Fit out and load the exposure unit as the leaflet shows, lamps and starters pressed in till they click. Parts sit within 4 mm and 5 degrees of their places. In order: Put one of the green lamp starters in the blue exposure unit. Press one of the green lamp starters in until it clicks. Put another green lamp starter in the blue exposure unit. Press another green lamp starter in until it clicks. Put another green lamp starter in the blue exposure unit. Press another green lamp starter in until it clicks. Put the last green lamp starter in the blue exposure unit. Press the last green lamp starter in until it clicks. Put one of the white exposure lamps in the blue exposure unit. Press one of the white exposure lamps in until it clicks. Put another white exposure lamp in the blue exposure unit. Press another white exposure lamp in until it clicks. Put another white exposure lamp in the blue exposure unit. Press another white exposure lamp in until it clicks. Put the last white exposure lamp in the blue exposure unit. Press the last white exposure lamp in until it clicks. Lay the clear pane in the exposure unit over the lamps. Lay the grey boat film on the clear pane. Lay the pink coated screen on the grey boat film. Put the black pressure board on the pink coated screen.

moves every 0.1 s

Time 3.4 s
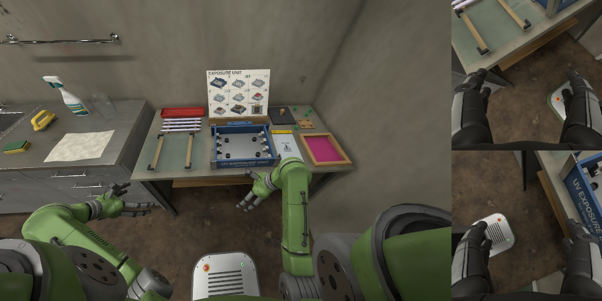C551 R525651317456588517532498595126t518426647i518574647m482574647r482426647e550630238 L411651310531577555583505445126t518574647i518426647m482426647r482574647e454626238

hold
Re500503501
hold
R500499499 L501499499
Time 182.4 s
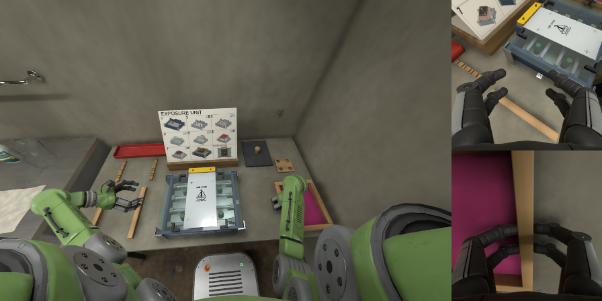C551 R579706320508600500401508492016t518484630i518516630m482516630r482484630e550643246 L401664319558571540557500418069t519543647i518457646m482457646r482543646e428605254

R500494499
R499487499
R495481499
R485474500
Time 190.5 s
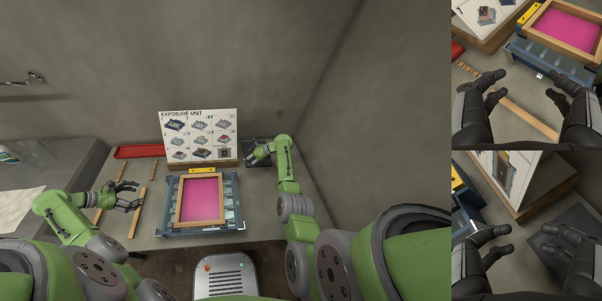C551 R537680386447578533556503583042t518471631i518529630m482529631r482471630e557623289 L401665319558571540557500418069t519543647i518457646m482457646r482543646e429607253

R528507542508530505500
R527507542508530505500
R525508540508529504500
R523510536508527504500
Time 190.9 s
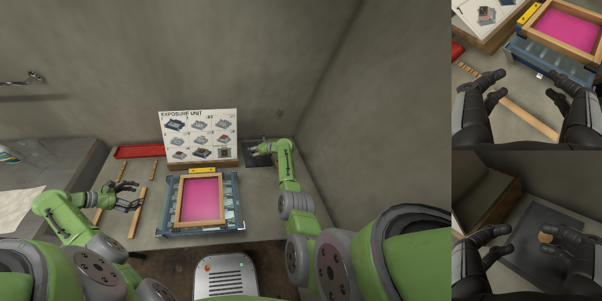C551 R549683404462570561586502552042t518471631i518529630m482529631r482471630e559625292 L401665319558571540557500418069t519543647i518457646m482457646r482543646e429607253

R516508526507520502500
R509505516504512501500
R503501507502506500500
hold
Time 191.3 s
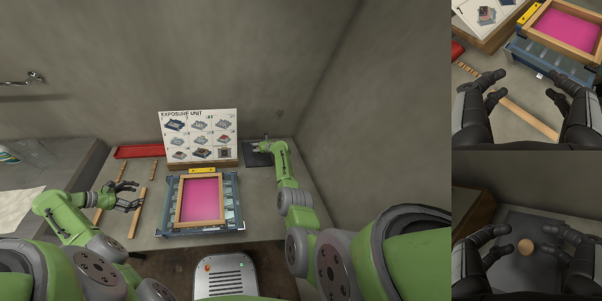C551 R555685413474565571594502533042t518471631i518529630m482529631r482471630e559625294 L401665319558571540557500418069t519543647i518457646m482457646r482543646e429607253

hold
R499499500
hold
hold
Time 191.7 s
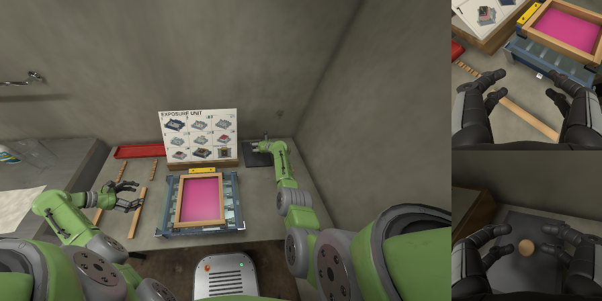C551 R555685413474565572594501533042t518471631i518529630m482529631r482471630e559625294 L401665319558571540557500418069t519543647i518457646m482457646r482543646e429607253

hold
hold
R500503498501500500500
R499507498501501499500
R498513499501501499500
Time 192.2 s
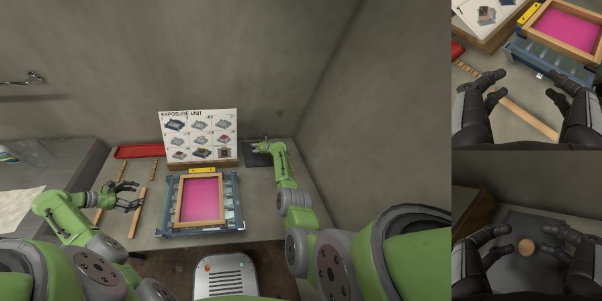C551 R554687413475564572595500532042t518471631i518529630m482529631r482471630e558626294 L401665319558571540557500418069t519543647i518457646m482457646r482543646e429607253

R498518501
R499520502
R500517502
R500512501
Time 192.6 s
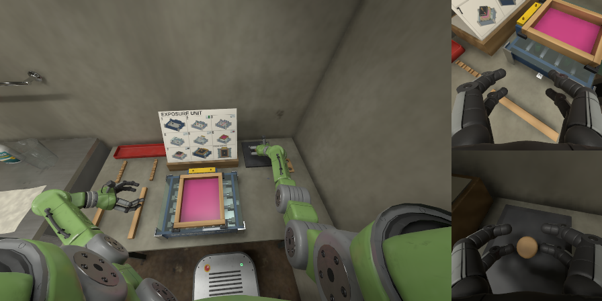C551 R554695414475564573595500532042t518471631i518529630m482529631r482471630e559626297 L401665319558571540557500418069t519543647i518457646m482457646r482543646e429607253

R500507500
R500502499
hold
hold
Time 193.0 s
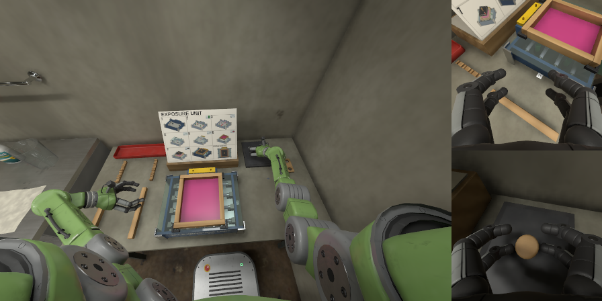C551 R554697414475564573595500532042t518471631i518529630m482529631r482471630e559626299 L401665319558571540557500418069t519543647i518457646m482457646r482543646e429607253

Rt500505500i500497500m500497500r500502500
Rt500511500i500492500m500491500r500508500
Rt500513500i500488500m500488500r500512500
Ri500488500m500488500r500512500
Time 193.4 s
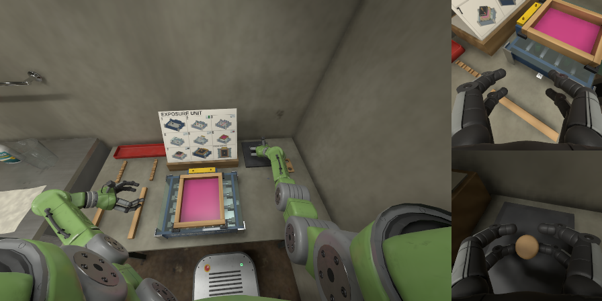C551 R554697414475564573595500532026t518481631i518522631m482522631r482477630e559626299 L401665319558571540557500418069t519543647i518457646m482457646r482543646e429607253

Rt500505500i500495500m500495500r500505500
Ri500496500r500504500
R500499499t500498497i500492495m500490494r500508495
Rt500506493i500480487m500478486r500521487
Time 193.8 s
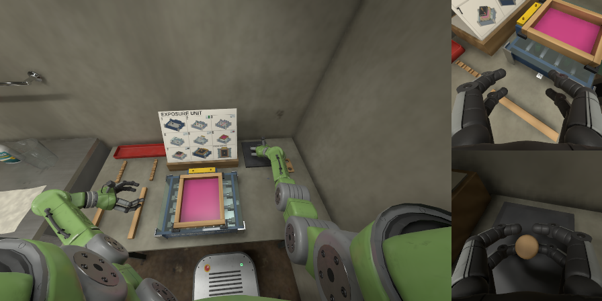C551 R554697414475564573595500532013t518485630i518514630m482517631r482484630e559626299 L401665319558571540557500418069t519543647i518457646m482457646r482543646e429607253

Rt500513489i500474479m500470477r500528478
Rt500510493i500483488m500474481r500525482
Rt500503499i500495499m500478486r500521487
Rt500499501i500499502m500483490r500516491
Rt500497505i500512508m500499501r500501501
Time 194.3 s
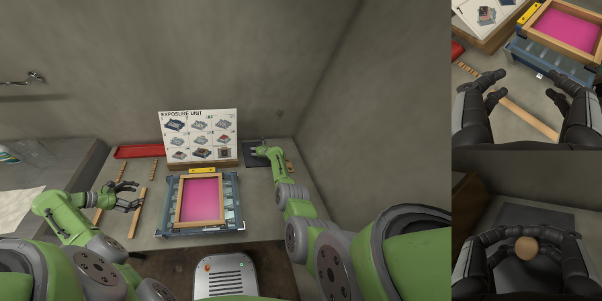C551 R554697414475564573595500532000t518488626i518502623m482515630r482485629e559626299 L401665319558571540557500418069t519543647i518457646m482457646r482543646e429607253

Rr500501502
Ri500511506m500499501
hold
R500498500r500503500
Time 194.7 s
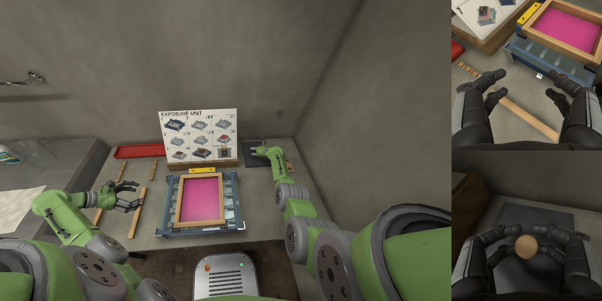C551 R554697414475564573595500532012t518486630i518514630m482516632r482483632e559626299 L401665319558571540557500418069t519543647i518457646m482457646r482543646e429607253

R500496499m500497499r500504499
R500491498
R499482497m500496498r500504498
R494473490m500495497r500505497
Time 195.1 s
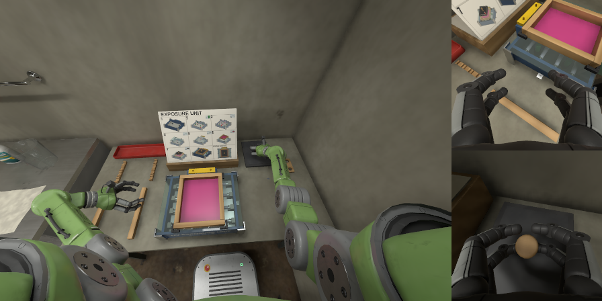C551 R553693413475564573595500532012t518486630i518514631m482517633r482484633e558626296 L401665318558571540557500418069t519543647i518457646m482457646r482543646e428607252

R487467480m500494497
R480468468m500494496r500505496
R475467462m500493496r500506496
R472469458r500506495
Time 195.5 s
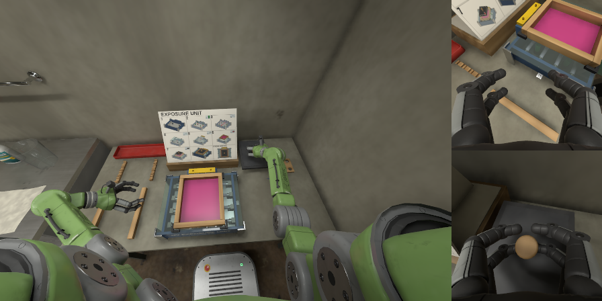C551 R544681400476564573595500532012t518486630i518514631m482516632r482484632e554630280 L401665319558571540557500418069t519543647i518457646m482457646r482543646e429607253

R472471458m500493495e490507457
R472471459r500506495
R469474457m500486493
R467475456m500480491r500505497
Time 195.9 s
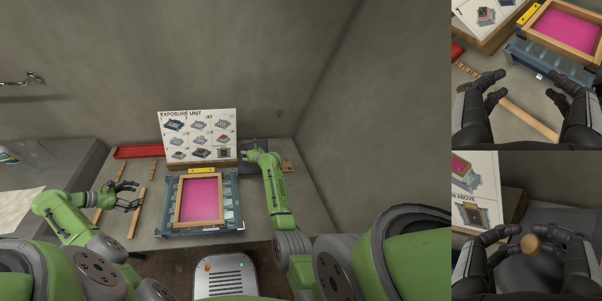C551 R532670383476564573595499532012t518486630i518514631m482527635r482483631e549631262 L401665319558571540557500418069t519543647i518457646m482457646r482543646e428607253

R467474456m500476489r500506497
R469471458m500476488r500509496
R472477458m500495498r500501501
R479482466m500506504r500497502
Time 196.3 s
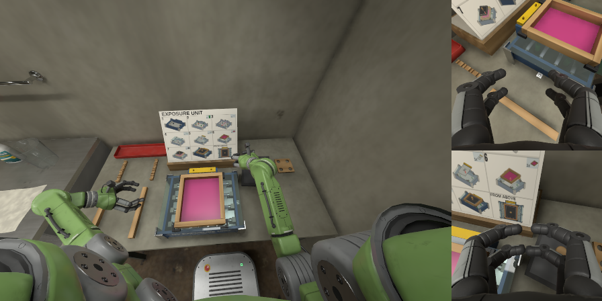C551 R521657367476563573595499532012t518486630i518514631m482506626r482489629e551628248 L401665319559570540557500418069t519543647i518457646m482457646r482543646e429607254

R487489476m500509506r500496503
R493496487
R497499494
hold
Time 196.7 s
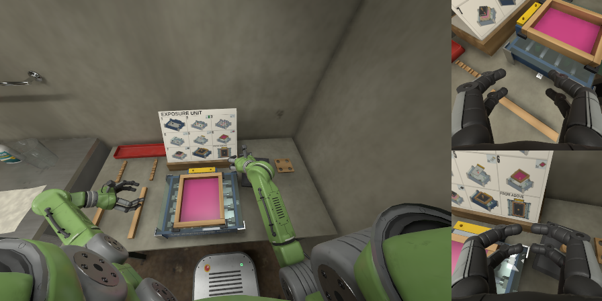C551 R517655362476564573595500532012t518486630i518514631m482514630r482486631e551627242 L401665319558571540557500418069t519543647i518457646m482457646r482543646e428607254

hold
hold
hold
hold
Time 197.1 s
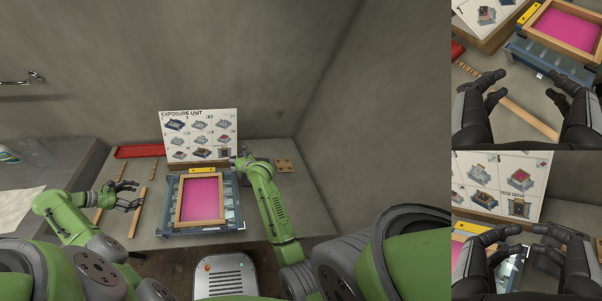C551 R518656362475564573595500532012t518486630i518514631m482514631r482486631e552627242 L401665319558571540557500418069t519543647i518457646m482457646r482543646e429607254

B495506500
B486516500
B476528499
B468537499
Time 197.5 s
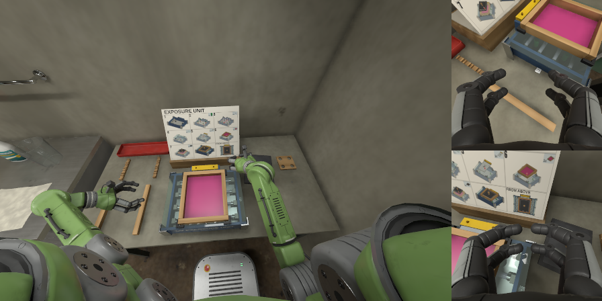C551 R516656360475564572595501532012t518486630i518514631m482514631r482486631e551627241 L400665318558571540557500418069t519543647i518457646m482457646r482543646e428606252

B463543500
B460545500
B461544499
B465540499
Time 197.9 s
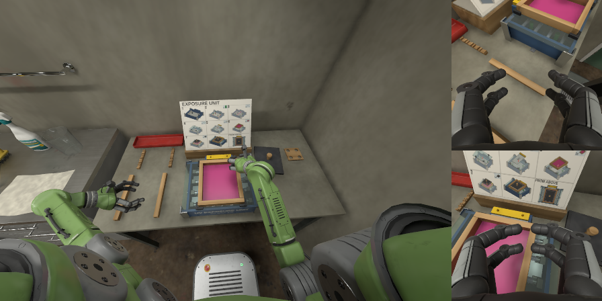C551 R518655362476564573595499532012t518486630i518514631m482514631r482486631e555627246 L402665320559570540557500418069t519543647i518457646m482457646r482543646e432607257

B472532500
B481522500
B491511500
hold
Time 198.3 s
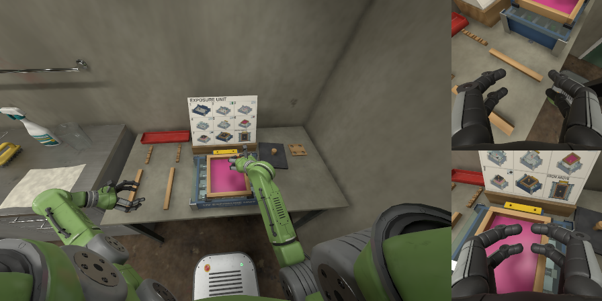C551 R519655363476564573595500532012t518486630i518514631m482514631r482486631e554627244 L402665320559570540557500418069t519543647i518457646m482457646r482543646e431607255

hold
hold
hold
hold
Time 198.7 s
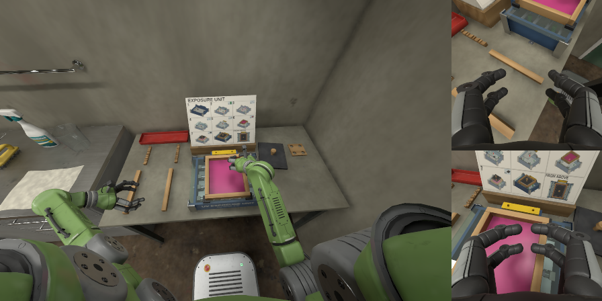C551 R517656361475564573595500532012t518486630i518514631m482514631r482486631e551627241 L401665319558571540557500418069t519543647i518457646m482457646r482543646e428607253

hold
hold
hold
hold
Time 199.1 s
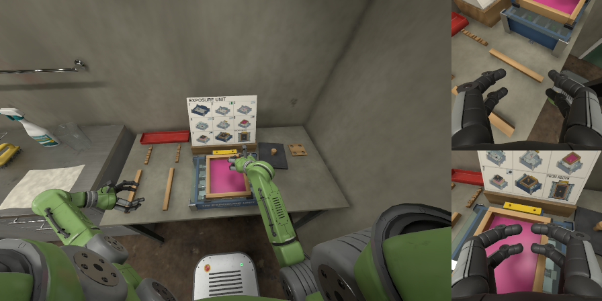C551 R518656362476564573595500532012t518486630i518514631m482514631r482486631e552627243 L401665319558570540557500418069t519543647i518457646m482457646r482543646e429607254

hold
R495503499
R486507497
R474513495
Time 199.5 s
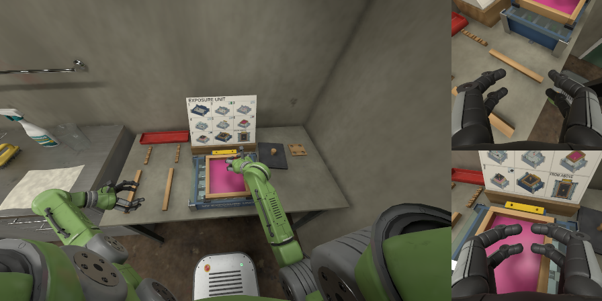C551 R513658361476564573595500532012t518486630i518514631m482514631r482486631e552627243 L401665319558571540557500418069t519543647i518457646m482457646r482543646e429607254

R468518495500499500500
R472516496
R481510497
R491505497
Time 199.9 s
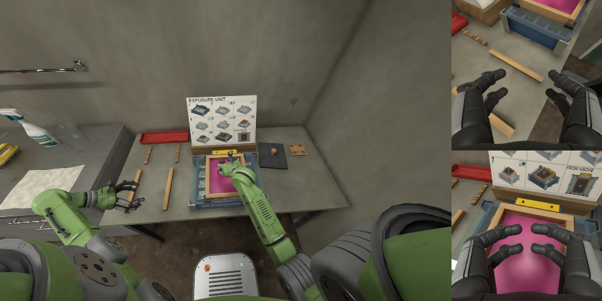C551 R503664360475564572595500533012t518486630i518514631m482514631r482486631e551629245 L401665319558571540557500418069t519543647i518457646m482457646r482543646e429607254

R498501498
hold
hold
hold
hold
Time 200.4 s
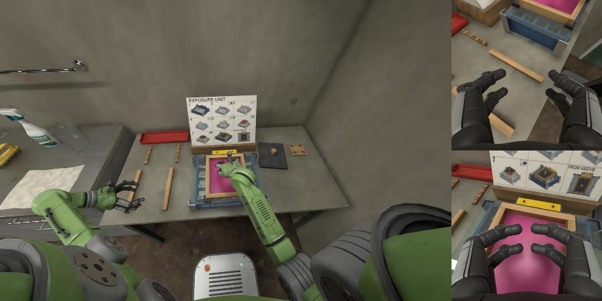C551 R502664360475564572594500533012t518486630i518514631m482514631r482486631e551629245 L401665319558571540557500418069t519543647i518457646m482457646r482543646e429607254

R507501503500501500500t500495501i500505500m500505500r500495500
R515502508500502500500t500489501i500511500m500511500r500489500
R527503515500504500500t500485502i500514500m500514500r500486500
R537504522500506500500t500489501
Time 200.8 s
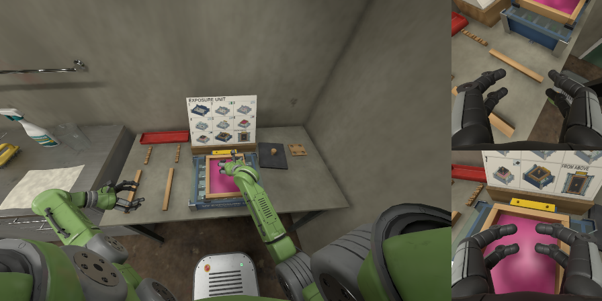C551 R508665364477564573595500530031t518476631i518523631m482523631r482477631e551629246 L401665319558571540557500418069t519543647i518457646m482457646r482543646e429607254

R545505526500507500500
R547506527500507500500t500499499
R548505527501507500500
R547505527501507500500
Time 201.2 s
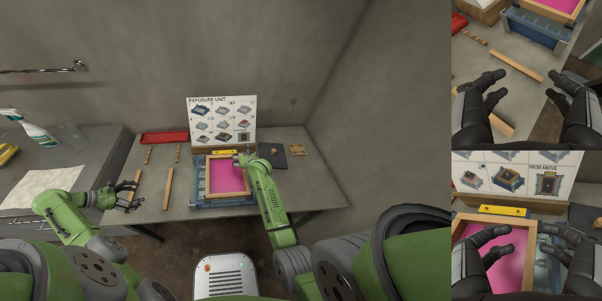C551 R528668376484564575598500521042t518471631i518529631m482529631r482471631e550630252 L401665319558571540557500418069t519543647i518457646m482457646r482543646e429607254

R547506527500508500500
R547505528500508500500
R547505528500508499500
R547506527500507499500
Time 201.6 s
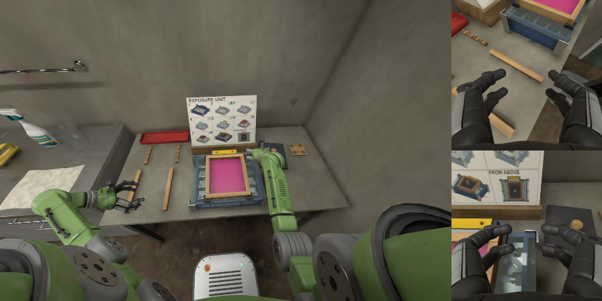C551 R548670388492564576599501510042t518471631i518529631m482529631r482471631e551630263 L401665319558571540557500418069t519543647i518457646m482457646r482543646e429607253

R547509527500507499500
R545512527501507500500
R543517525501507500500
R541523524500507499500
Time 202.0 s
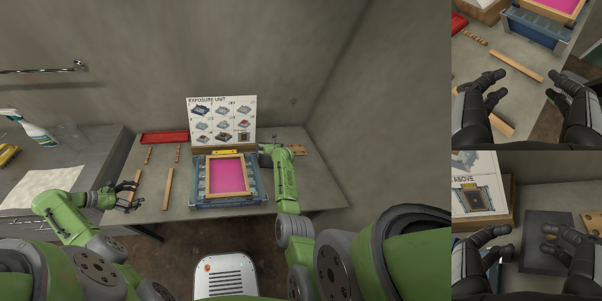C551 R567676399499564577600501501042t518471631i518529631m482529631r482471631e555629275 L401665319558571540557500418069t519543647i518457646m482457646r482543646e429607253

R537527522500507499500
R532528519500506500500
R524522513500504500500
R515514508
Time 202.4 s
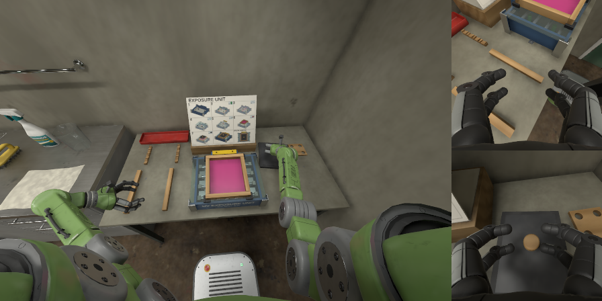C551 R581687408505564576600500493042t518471631i518529631m482529631r482471631e560628287 L401665319558571540557500418069t519543647i518457646m482457646r482543646e429607253

R506506503
R501501500
hold
hold
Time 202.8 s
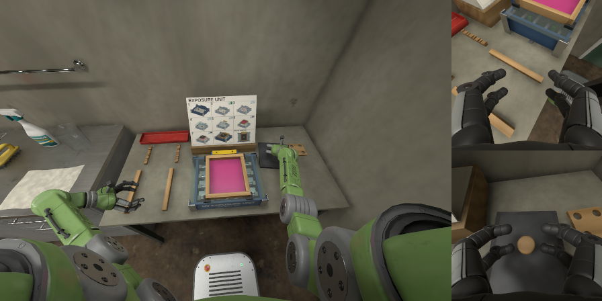C551 R583689409506564576600500492042t518471631i518529631m482529631r482471631e561627289 L401665319558571540557500418069t519543647i518457646m482457646r482543646e429607253

R500500499500501500500
hold
hold
hold
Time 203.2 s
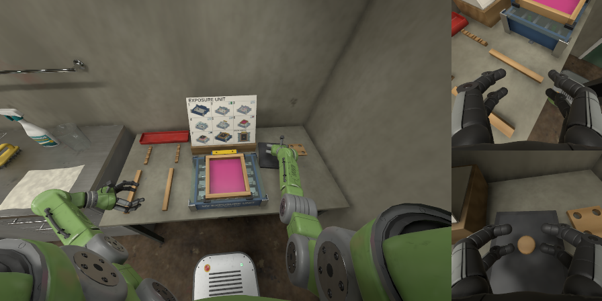C551 R583689409507564576600500491042t518471631i518529631m482529631r482471631e561627289 L401665319558571540557500418069t519543647i518457646m482457646r482543646e429607253

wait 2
R500499499
hold
R499499499
hold
R500499499
hold
R501501499
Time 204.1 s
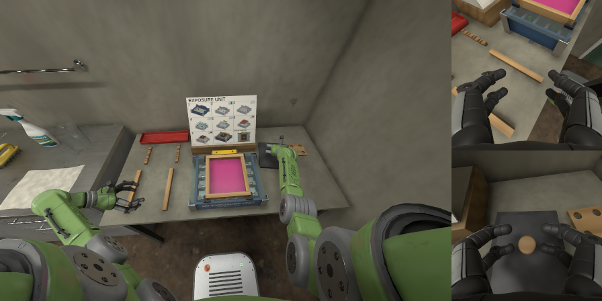C551 R582689409507564576600500491042t518471631i518529631m482529631r482471631e561627289 L401665319558571540557500418069t519543647i518457646m482457646r482543646e429607253

R501504500
R500509502
R500514504
R500516503
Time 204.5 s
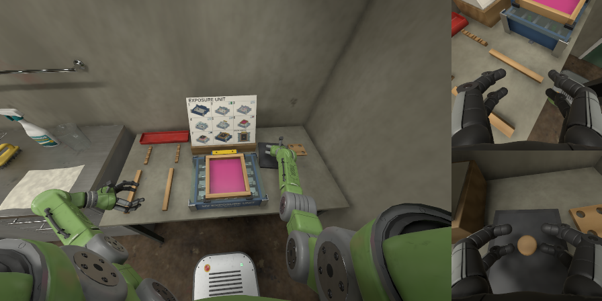C551 R582693410507564576600500491042t518471631i518529631m482529631r482471631e561627291 L401665319558571540557500418069t519543647i518457646m482457646r482543646e429607253

R501511503
R501506501
hold
hold
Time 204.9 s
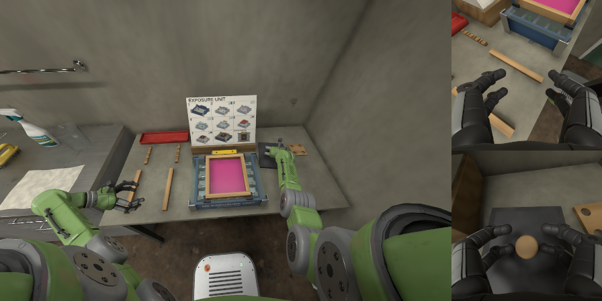C551 R583696411507564576600500491042t518471631i518529631m482529631r482471631e562627293 L401665319558571540557500418069t519543647i518457646m482457646r482543646e429607253

Rt500505500i500497500m500497500r500503500
Rt500510500i500491500m500492500r500509500
Rt500513500i500488500m500488500r500512500
Ri500488500m500488500r500512500
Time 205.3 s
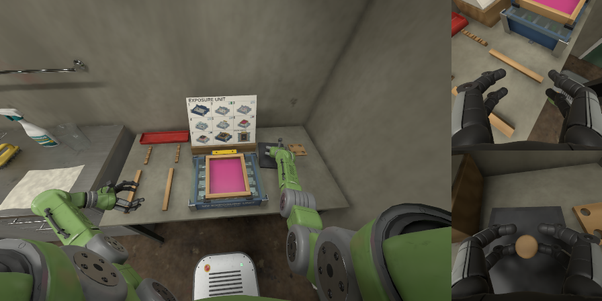C551 R583696411507564576600500491026t518480631i518522631m482522631r482478631e562627293 L401665319558571540557500418069t519543647i518457646m482457646r482543646e429607253

Ri500495500m500498500r500501500
Rt500495500i500499500m500499499r500502499
R500498499t500498497i500492495m500490494r500511494
Rt500508492i500479486m500477485r500524485
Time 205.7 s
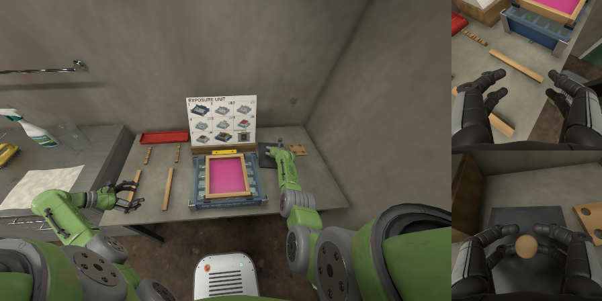C551 R583697411507564576600500491018t518481630i518515630m482518631r482482631e562627293 L401665319558571540557500418069t519543647i518457646m482457646r482543646e429607253

Rt500518486i500471476m500468475r500532474
Rt500514491i500480485m500471478r500528477
Rt500506497i500491496m500475482r500525481
Rt500495507i500512509m500499501r500501501
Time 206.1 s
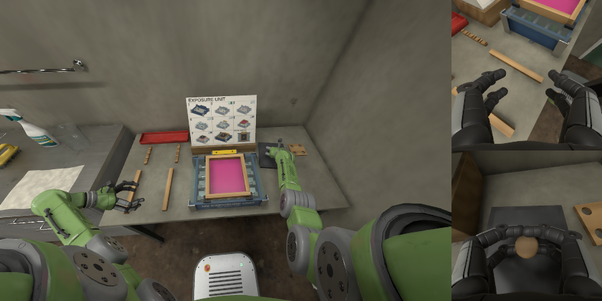C551 R582697410507564576600500491000t519490624i518502622m482515629r482485630e562627293 L401665319558571540557500418069t519543647i518457646m482457646r482543646e428607253

Rt500496506m500499501
Ri500512507m500498502r500501501
hold
Rr500503499
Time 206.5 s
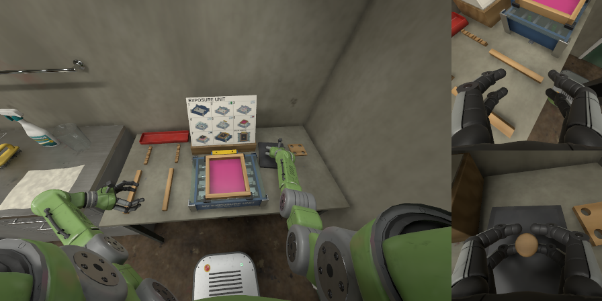C551 R582696411507564576600500491012t519486630i518513630m482517632r482483632e562627293 L401665319558571540557500418069t519543647i518457646m482457646r482543646e429607253

R500496499m500496498r500504498
R500493499
R500485497r500505497
R502475494m500495497
